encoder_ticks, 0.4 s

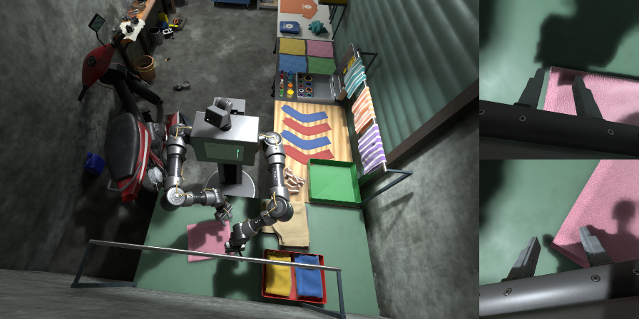R joints 93 -4 -122 113 -50 -34 -39, 430 45 838, 33 29 -90, 84 -52 14, 58. L joints 94 11 -123 83 -47 -4 -3, 613 94 836, 24 -14 -96, 22 -96 19, 41. Torso joints 734. Base. Camera 771 124 2278, -48 -3 -88, -9 100 2
3111,2001,659,3337,1482,1666,1601,58,3115,2179,654,2996,1512,2001,2016,41,734,0,0,2048

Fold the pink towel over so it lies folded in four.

3081,2003,644,3316,1502,1648,1572,58,3090,2174,647,2976,1527,1991,2002,41,734,0,0,2048
